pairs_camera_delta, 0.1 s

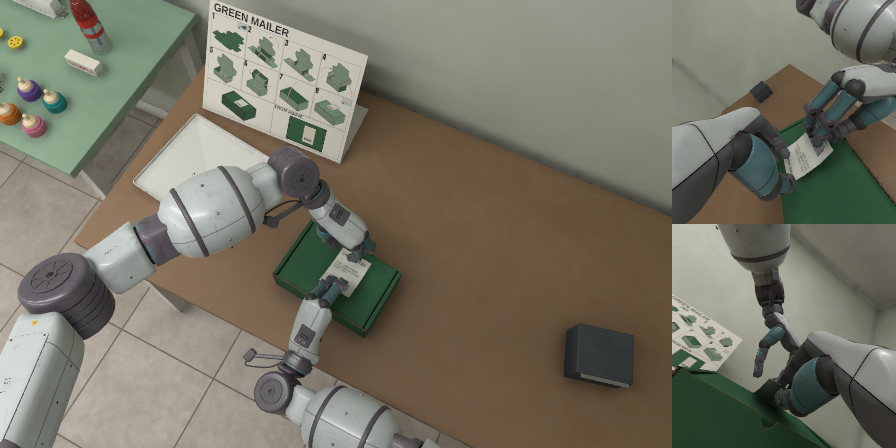R -4 135 1180, 45 -52 73, 25 -71 -66, 0, tips 22 47 152, 29 64 154, 6 64 155. L 16 55 1201, 2 41 91, -89 -40 20, 27, tips 22 -34 153, 30 -82 155, 5 -82 154. Base. Camera 1260, 0 -40 -92

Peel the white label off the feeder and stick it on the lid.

R: position x=-1 y=+0 z=+0 rotation rx=-0.1 ry=+0.0 rz=+0.0 thumb thumb_x=+1 thumb_y=+7 thumb_z=-2 index index_x=+0 index_y=-5 index_z=-2 middle middle_x=+0 middle_y=-2 middle_z=-1 | L: position x=+15 y=+26 z=+9 rotation rx=-0.1 ry=+0.3 rz=-0.1 grip=+1 thumb thumb_x=+0 thumb_y=+0 thumb_z=+0 index index_x=+0 index_y=+1 index_z=+0 middle middle_x=+0 middle_y=+0 middle_z=+1 | base forward=+0 left=+0 turn_left=+0.0
